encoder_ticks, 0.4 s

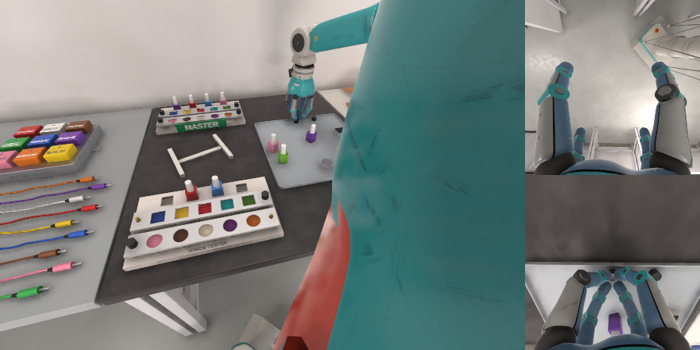R joints 9 61 -13 56 -112 71 -21, 331 -676 32, 1 0 -100, -100 2 -1, 10, tips 0 -12 123, 13 0 123, 0 12 123, -12 0 123. L joints 92 99 -61 105 -64 112 -57, 349 442 527, 0 0 -100, 0 -100 0, 126, tips 0 73 123, 73 0 123, 0 -73 123, -73 0 123. Torso joints 499. Base. Head -60 45. Camera 117 -70 376, 35 -61 -71, -87 -50 0
2153,2742,1900,2686,773,2858,1810,10,0,-12,123,13,0,123,0,12,123,-12,0,123,3099,3173,1359,3238,1316,3317,1398,126,0,73,123,73,0,123,0,-73,123,-73,0,123,499,0,0,2048,1366,2559

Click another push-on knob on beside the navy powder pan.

2165,2729,1892,2657,768,2847,1796,0,0,-9,122,7,0,121,0,5,122,-5,0,122,3101,3170,1359,3237,1315,3319,1401,126,0,73,123,73,0,123,0,-73,123,-73,0,123,499,0,0,2048,1366,2559
